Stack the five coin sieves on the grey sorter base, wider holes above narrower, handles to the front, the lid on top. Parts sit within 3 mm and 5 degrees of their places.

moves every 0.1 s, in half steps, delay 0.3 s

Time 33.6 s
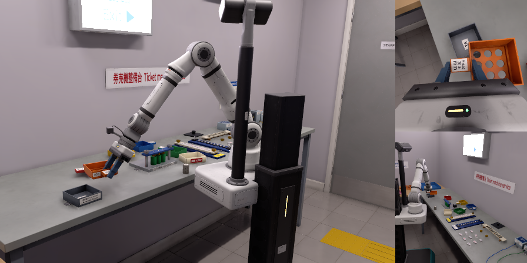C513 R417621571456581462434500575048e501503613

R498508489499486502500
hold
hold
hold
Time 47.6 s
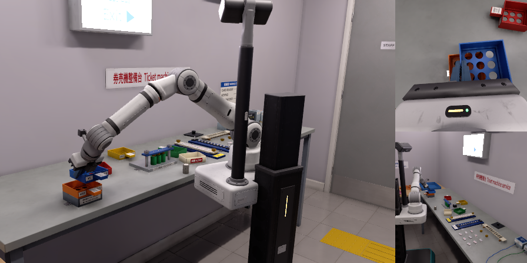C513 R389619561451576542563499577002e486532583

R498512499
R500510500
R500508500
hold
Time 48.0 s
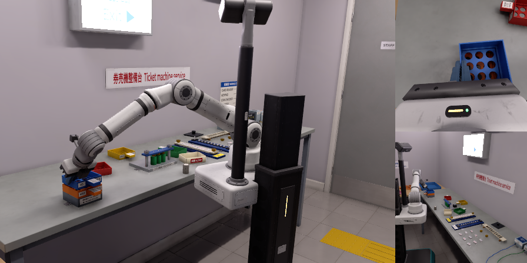C513 R387621558450576542563499577002e484536581

hold
R500504500498500499518
hold
hold
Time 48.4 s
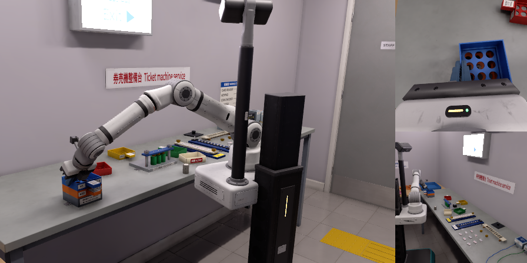C513 R387622558450576542563499577002e484537581

hold
hold
hold
hold
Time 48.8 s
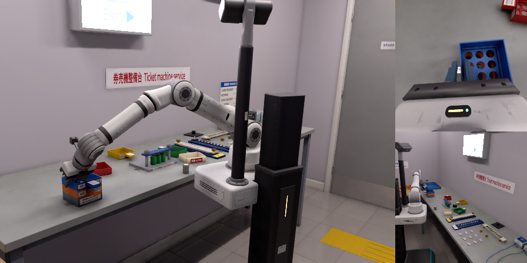C513 R387622558450576542563499577020e484537581

hold
R504484498
R508466496
R512450497
R510444507500502500500
R500454540499508502500
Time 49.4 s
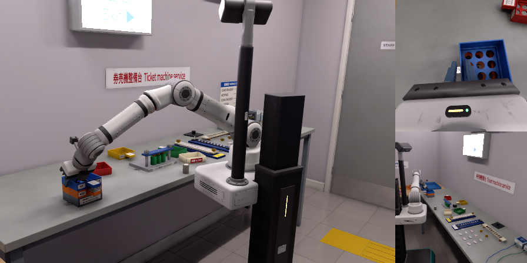C513 R388620558451576542563499577020e485535581

R492472574499512502540
R485494601500514500540
R480508610501516498540
R479518612501516498540
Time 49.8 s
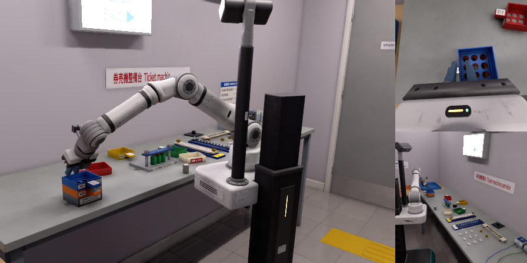C513 R388610565452576543567500574020e487528586

R479524612500514500536
R480528610500514500500
R483530610500514500500
R483532607500514500500
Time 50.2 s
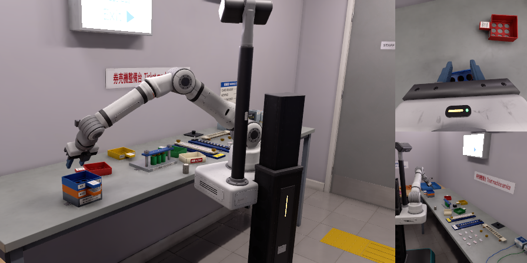C513 R383613588457576548574499567056e482527596

R484532608500512500500
R486532602500510500500
R490528590500510500500
R492520567500508500500
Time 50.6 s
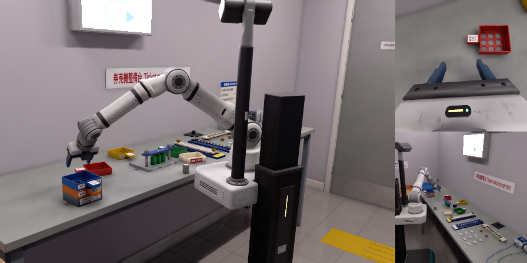C513 R379620611462577552581499559074e477529606

R494514545
R498508523502502501500
hold
hold
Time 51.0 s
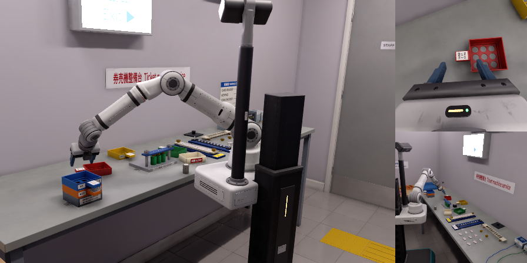C513 R377625626465577554584500555074e474531612

hold
R498508503
R497518508
R493528512
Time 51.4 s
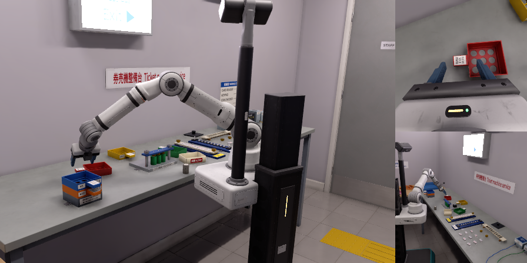C513 R377625627465576554584500554074e474532613

R491534516
R490536517
R491534516500500500485
R493524510
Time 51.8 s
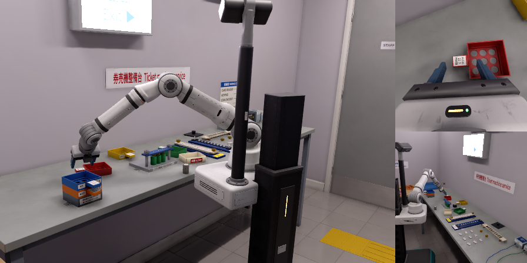C513 R376630629465576555584500554074e471535614

R495516506
hold
hold
R500500500500500500477
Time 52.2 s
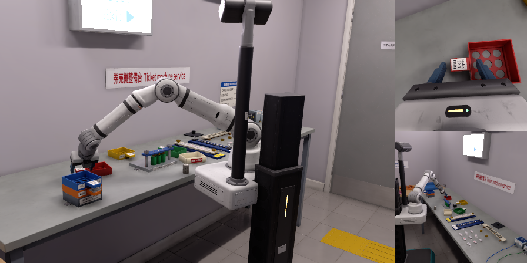C513 R374636631465576555584499554060e469539615

hold
hold
hold
hold
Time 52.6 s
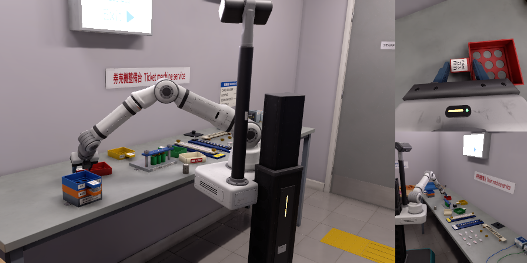C513 R374636632465576555584499554049e469540615

hold
R500482500
R501462498500498500500
R502444494500488500500
R505438486500474500500
R509440472500458503500
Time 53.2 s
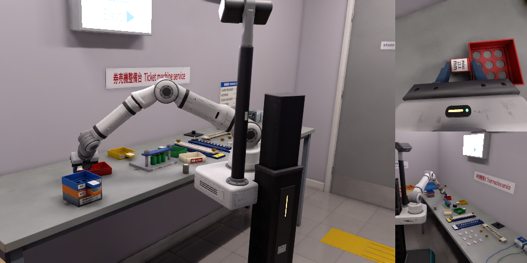C513 R374633632465576554584500555048e470537615

R517448458500448503500
R525460444502442501500
R529466434500440500500
R533470430500440500500
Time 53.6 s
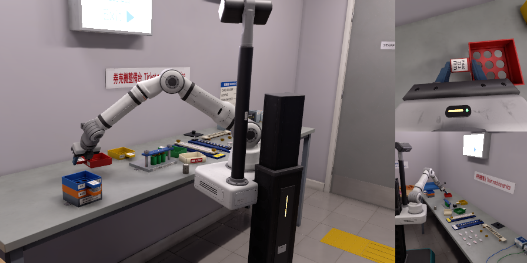C513 R375622627453576545570500572048e478523616

R538472426500442500500
R540476423502442501500
R542476421502440501500
R543476420499440502500
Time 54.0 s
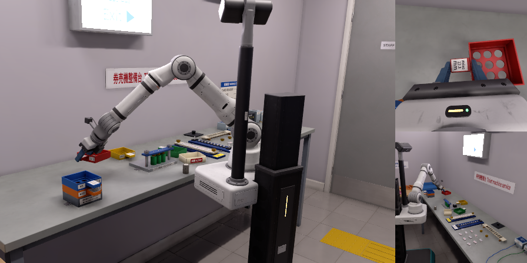C513 R383615612437575518528500596048e489512617

R545478416499440502500
R546480415500442500500
R548482416500442500500
R550488417500440500500
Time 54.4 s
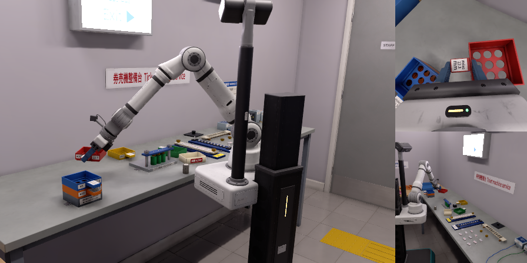C513 R391610597434575494490500600048e497504617

R548492419501440498500
R548502423502444497500
R542508431501450496500
R532510447500462497500
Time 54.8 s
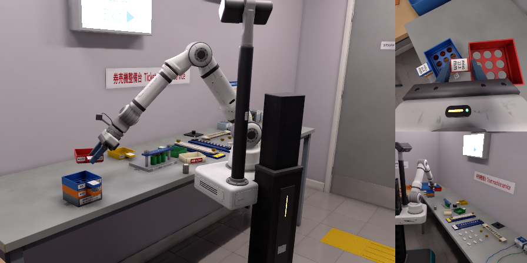C513 R404607578444575464445499583048e502501617

R521510466500476497500
R510504483501488498500
R504500495500496500500
hold
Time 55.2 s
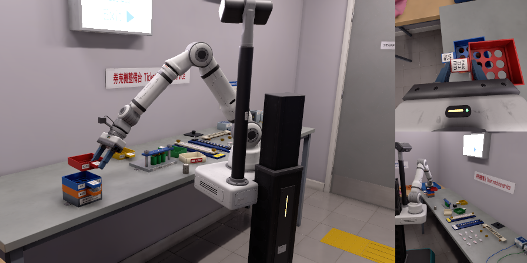C513 R411609566459576450424501564048e501502615

hold
R497498488
R495500474
R494506461
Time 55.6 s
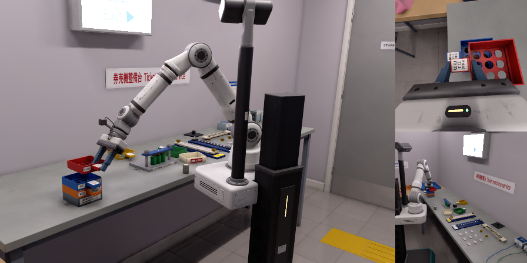C513 R412609566460576450422501563048e501503615

R494510455
R493512462
R496512475
R498512489
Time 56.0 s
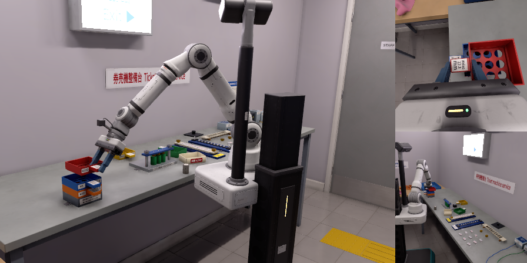C513 R411610560460577450422501563048e499504611

R499514494
R500512497
R500510500
hold
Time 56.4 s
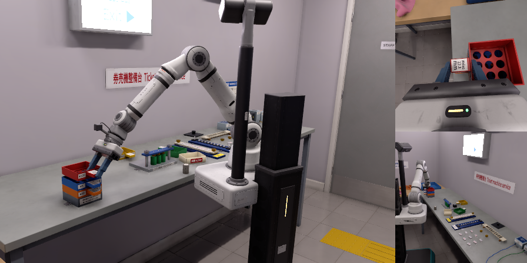C513 R410613555460576450422501563048e497506609

hold
hold
R500500500500500500518
hold
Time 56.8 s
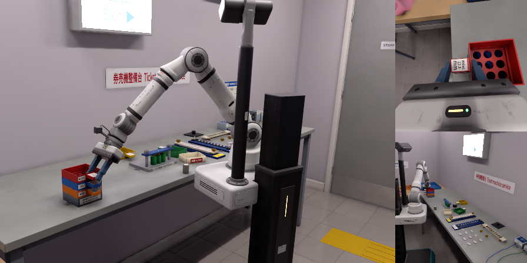C513 R410615555460576450422500563048e497507609

hold
hold
hold
hold
hold
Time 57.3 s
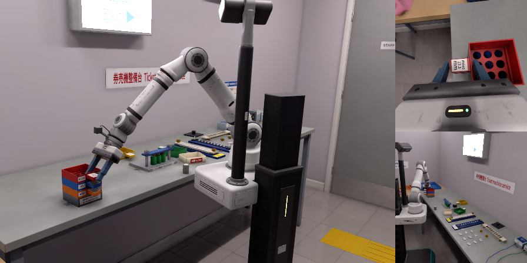C513 R410615555460576450422500563066e497507609

hold
R505482504
R507464510
R511446526499510502500
R513442542499524502500
R512448571498540503500
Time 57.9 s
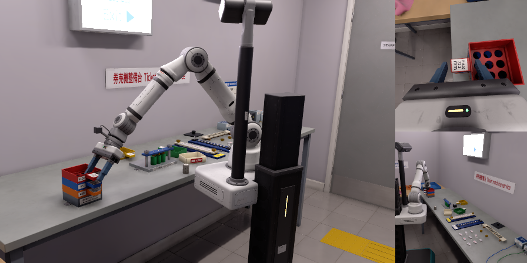C513 R411611556459576450422500563066e499505610

R512464601497552500508
R511486623498558499500
R511498628500558497500
R512510631501558496500
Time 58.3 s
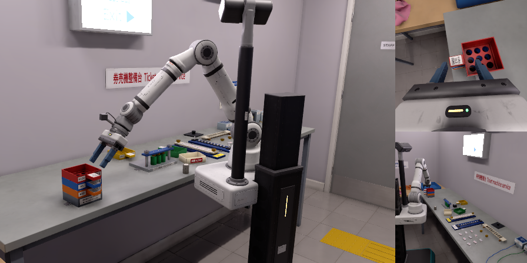C513 R413602567449575458437500578066e510497616

R513514632501558496500
R517518635502558494500
R519518634502558494500
R522520634502558494500
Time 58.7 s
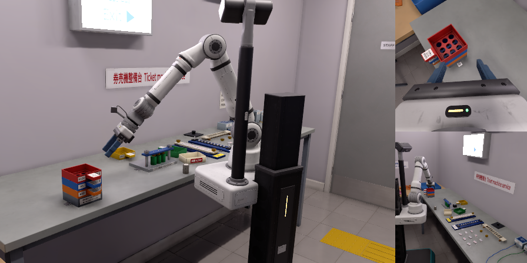C513 R415601594438576482474502597074e516493622

R523520632501558496500
R527520630501558496500
R529518632501558496500
R530518630501558496500
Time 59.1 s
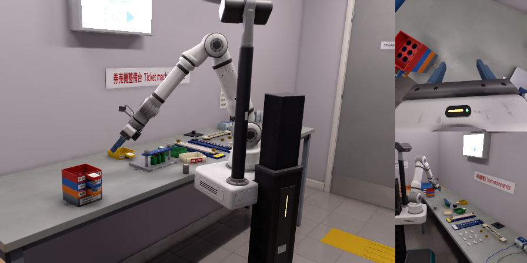C513 R418605621438578508515502599074e517492626

R533518630501560496500
R537516628501560496500
R540516627501560496500
R541516626500560497500
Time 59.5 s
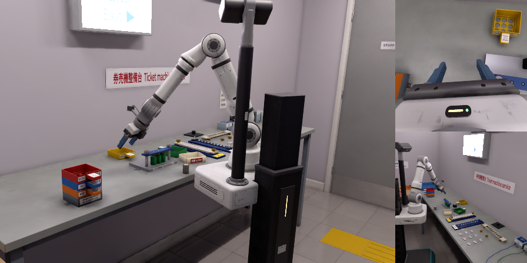C513 R425609652451580535559501581074e514493632

R545516624500560497500
R546516622500560497500
R549518619500560497500
R549520619500560500500
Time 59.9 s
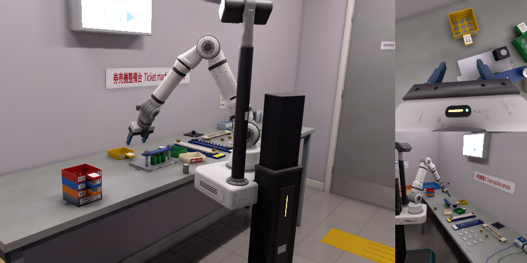C513 R432612675469581549584500554074e510495639

R549522614500560500500
R552528611500560500500
R551532606500560500500
R548534596500556500500
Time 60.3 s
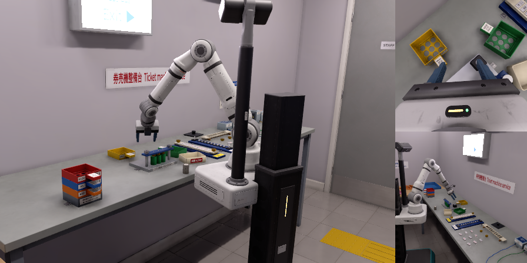C513 R443616703496582557600499508074e504500649

R542534584500548500500
R532528561500536500500
R522520541500526500500
R510508520500514500500
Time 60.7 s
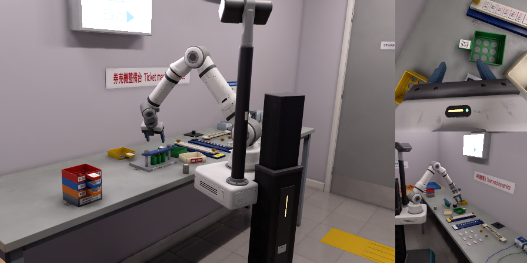C513 R452623723519582553595499468074e498509662

hold
R500500500
R501500498
hold
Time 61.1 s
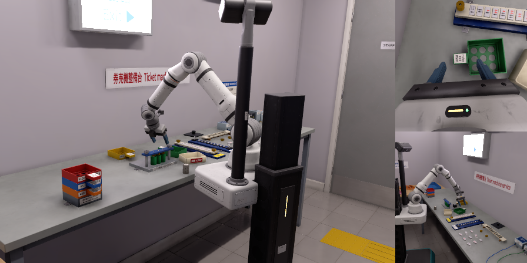C513 R455625729525583550590499456074e497512667

R503508502
R505518506
R508530513
R508534516
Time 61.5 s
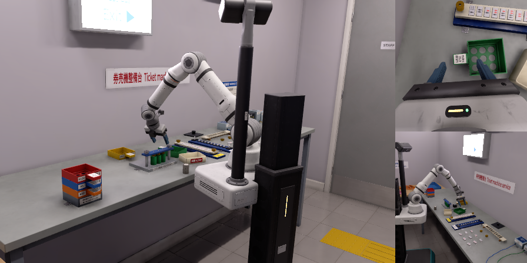C513 R455625729525583551590499456074e497512667

R510536517
R509532514502500501485
R506524512
R504516508
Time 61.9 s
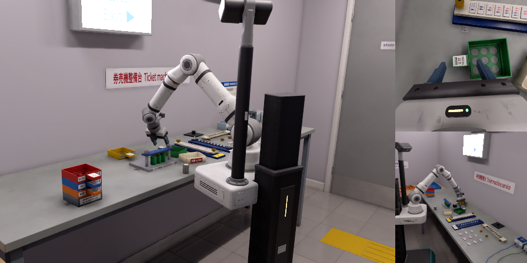C513 R456632732525583550590499456074e494516670

hold
hold
R500498500500500500477
hold
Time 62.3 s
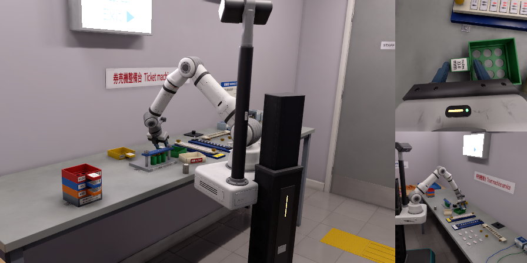C513 R457637734525582551590500456059e493518672

R500500500
hold
hold
hold
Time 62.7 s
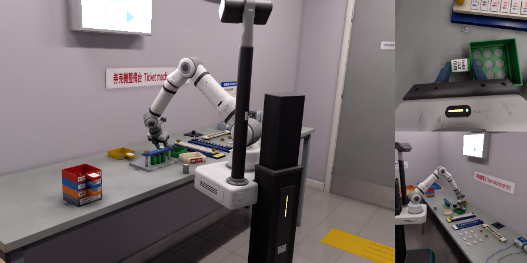C513 R457636734525582551590500456049e493518672

R501482498
R500462497500498500500
R495438494500488500500
R487426488500474500500
R472424471500458500500
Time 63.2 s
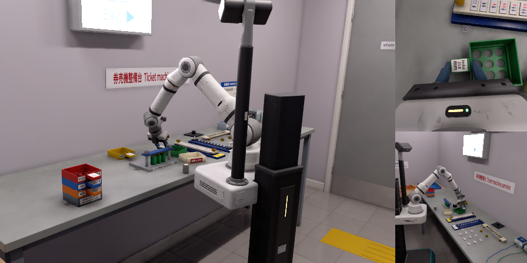C513 R457631734524582551591500458048e495516671

R459434454503446500500
R450448440503442500500
R444462431503440500500
R440476420503440500500
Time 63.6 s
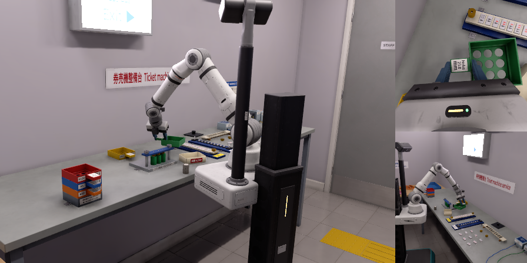C513 R452618728509582556599500484048e503505663

R436486412502442501500
R435494406500442500500
R436500402500440500500
R437502393500440500500
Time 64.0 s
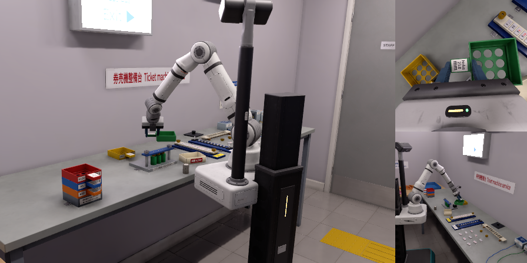C513 R438613709481581556595500531048e508499653

R439504387500440500500
R443504382500442500500
R448506379500442500500
R452504377499442502500
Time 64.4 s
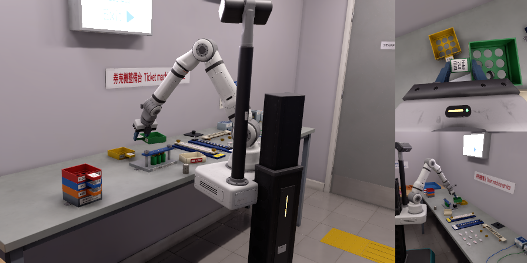C513 R428613689462581545576499565048e509497646

R457502373497440500500
R464498371497440500500
R470494370498442499500
R475490369498442499500
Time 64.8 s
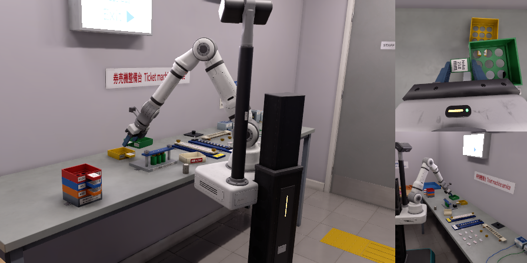C513 R417614660445581522537500593048e508496639

R478484369498442499500
R483478370498444499500
R487474370498446499500
R489470372498448499500
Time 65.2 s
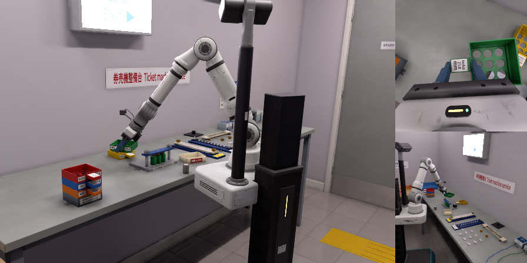C513 R413612632442581498496500600048e509496633

R490468373500448500500
R490466373500450500500
R491466371500454500500
R491470371500458500500
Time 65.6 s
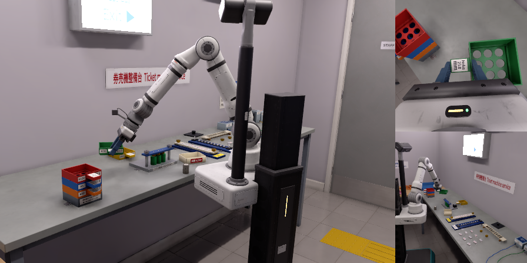C513 R412607609446582479463500593048e510495627

R492476374499458502500
R494488381500462500500
R495500394500470500500
R497508418501478498500
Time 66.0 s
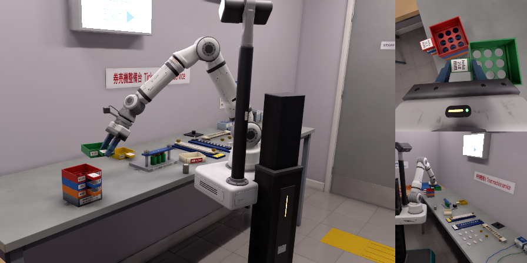C513 R412601579457582462433500574048e508497620

R498510446501486498500
R499506474500492500500
R499500492
hold
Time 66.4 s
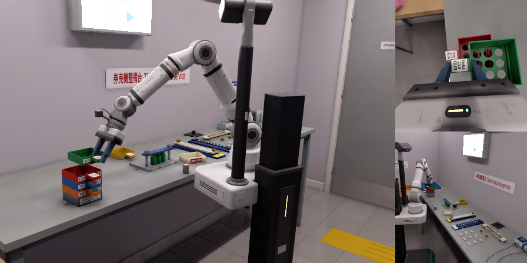C513 R412603564465583457423500563048e504501614

hold
R497500490
R497500480
R496504469
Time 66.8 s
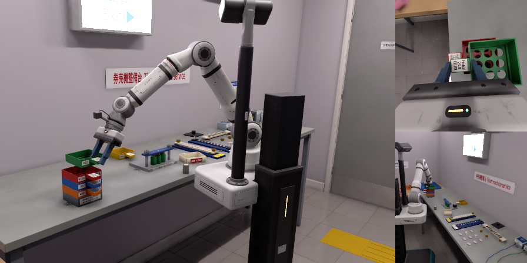C513 R411603563465583456422500563048e503501613

R495508466498500499500
R496510472
R497512480
R499512492
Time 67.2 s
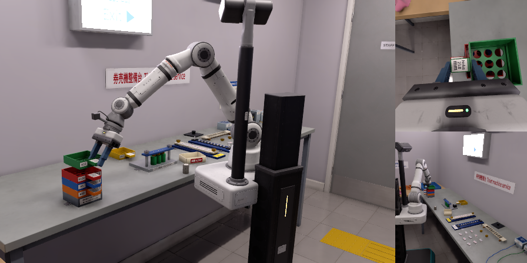C513 R411604558465583456422500563048e502503611

R498514496
R498512499
R500510500
hold
